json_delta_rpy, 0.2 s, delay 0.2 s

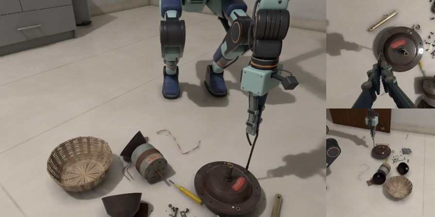R 581 41 215, 4 3 -100, 62 -78 1, 4. Camera 1139 -259 636, -85 7 -53, 8 100 0

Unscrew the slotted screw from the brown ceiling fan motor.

{"arm": {"position": {"x": 3.4, "y": -1.7, "z": 0.1}, "rotation": {"roll": -0.1, "pitch": 0.5, "yaw": 23.6}, "grip": 0.00}}
